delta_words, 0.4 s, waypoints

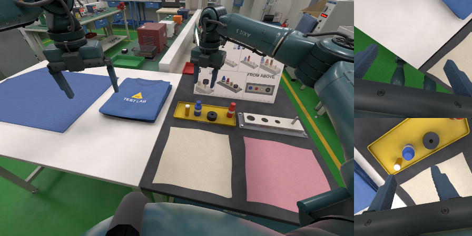R 106 296 511, 0 100 -1, 87 0 -49, 58. L -236 231 353, 0 100 0, 97 0 25, 110. Base. Camera 1279, 0 69 72, 100 0 0

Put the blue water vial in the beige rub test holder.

R left 7 down 140 away 10 tipaway 0 L right 0 B500500500
